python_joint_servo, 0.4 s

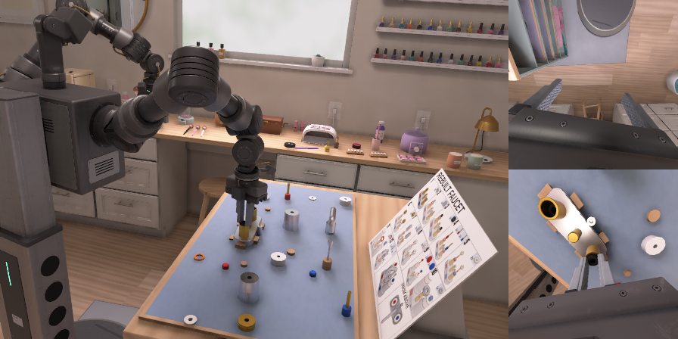R joints 37 132 -65 132 -54 12 -67, 143 -596 81, 0 0 -100, -19 -98 0, 19. L joints 147 -10 -132 99 -28 48 -156, 456 -20 219, 0 0 -100, 0 100 0, 110. Torso joints 706. Base. Camera -749 -1034 619, 84 40 -36, 45 -89 6
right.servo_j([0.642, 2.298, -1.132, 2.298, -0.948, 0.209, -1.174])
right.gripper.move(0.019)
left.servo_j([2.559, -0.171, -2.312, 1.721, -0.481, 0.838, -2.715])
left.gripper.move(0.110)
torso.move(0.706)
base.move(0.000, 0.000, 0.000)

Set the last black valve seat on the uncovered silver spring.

right.servo_j([0.641, 2.294, -1.131, 2.299, -0.948, 0.206, -1.171])
right.gripper.move(0.030)
